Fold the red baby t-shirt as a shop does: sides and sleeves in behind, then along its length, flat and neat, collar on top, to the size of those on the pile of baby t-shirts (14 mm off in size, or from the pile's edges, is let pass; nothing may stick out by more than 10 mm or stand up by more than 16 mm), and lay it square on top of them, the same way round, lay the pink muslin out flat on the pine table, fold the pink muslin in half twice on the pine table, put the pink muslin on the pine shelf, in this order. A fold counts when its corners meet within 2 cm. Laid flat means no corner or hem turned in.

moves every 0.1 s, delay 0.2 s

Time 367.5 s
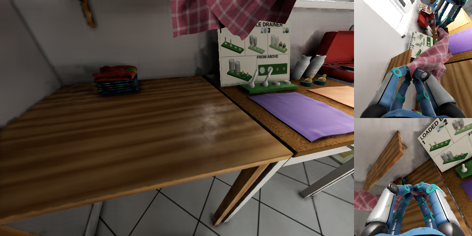C537 R558463345457550575517586452006t500490621i509500621m500509621r493500620e640439263 L495446341570534563567500426000t500504626i509500624m500492625r494500628e404466280 E489537

hold
hold
hold
hold
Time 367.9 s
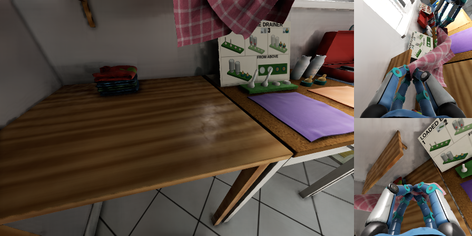C537 R557463345457550575517586453006t500490621i509500621m500509621r493500620e640439263 L495446341570534563567500426000t500504626i509500624m500492625r494500628e404466281 E489537

hold
hold
hold
hold
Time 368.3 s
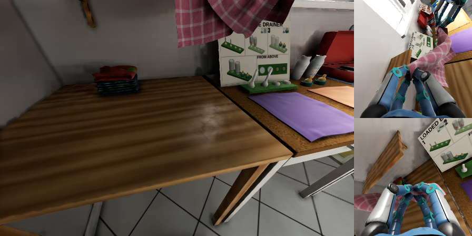C537 R557462345457550575517586453006t500490621i509500621m500509621r493500620e640439263 L495446341570534563567500426000t500504626i509500624m500492625r494500628e404467281 E489537

hold
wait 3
R496507499499499503500
R492517500498499506500
R487526501497499509500
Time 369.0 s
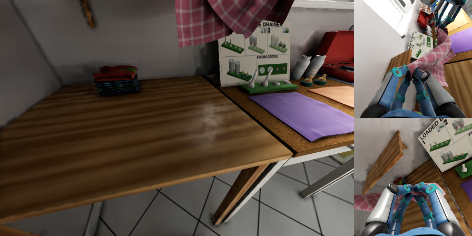C537 R557462345457550575517586453006t500490621i509500621m500509621r493500620e640439263 L495446341570534563567500426000t500504626i509500624m500492625r494500628e404467281 E489537

R483531501497499511500
R480533500496498512500
R479532499496498512500e494507519
R478530499496498512500m500485491
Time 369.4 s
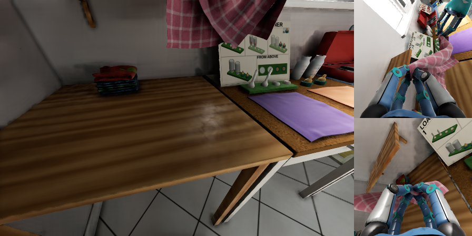C537 R552473346449547572508586449006t500490621i509500621m500509621r493500620e639441267 L495446341570534563567500426000t500504626i509500624m500492625r494500628e404467281 E489537

R476528499495497513500
R475528500494495513500
R474526500495492513500 L501498499
R472525499495491514500
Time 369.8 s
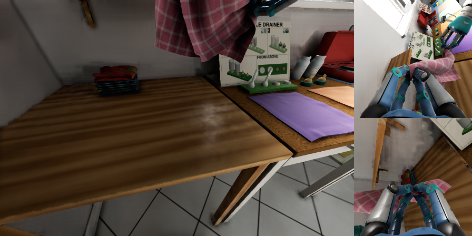C537 R542487346439542567495582443006t500490621i509500621m500509621r494500620e636446276 L495446341570534563567500426000t500504626i509500624m500492625r494500628e404466281 E489537

R471524498494492514500
R471521498494492513500
R473518499495493512500
R478514499497494509500
